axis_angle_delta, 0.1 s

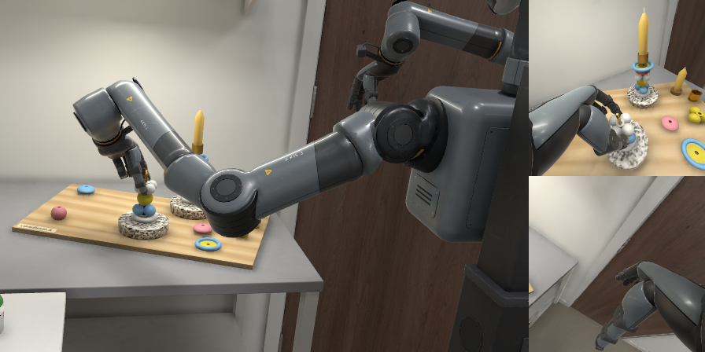R 498 87 1091, 0 0 -100, 100 0 0, 96, tips 17 -13 122, 29 106 123, 6 107 125, -18 107 121. L 407 605 918, -7 -41 -91, -100 5 6, 19, tips 16 -22 123, 26 -70 125, 6 -44 66, -13 -42 59. Base. Camera -884 686 1382, 92 -25 -31, -22 -97 11

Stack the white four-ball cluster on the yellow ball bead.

right position: 0.0 0.0 0.0; thumb: 0.0 0.0 0.0
left position: 0.0 0.0 0.0; gripper: 1.9; thumb: 0.0 0.1 0.0; index: 0.0 -0.1 0.0; middle: 0.0 0.0 0.0; ring: 0.0 0.0 0.0
base: 0.0 0.0 0.0
